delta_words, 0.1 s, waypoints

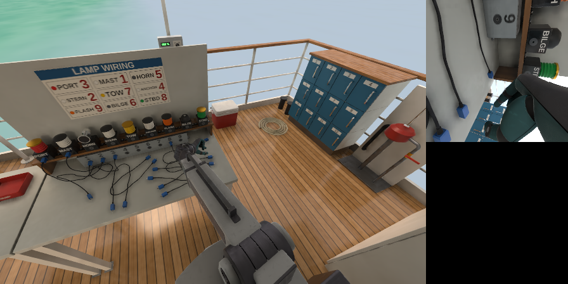R -48 748 678, 75 64 19, -25 0 97, 13, tips 15 25 122, 15 70 123, 6 36 87, -9 32 79, -18 32 70. Base. Camera 836, 0 71 71, 100 0 0

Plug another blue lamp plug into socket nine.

R right 8 down 31 away 3 close 1t501500499i501500500m500500499r500500499l500501501 B500500500
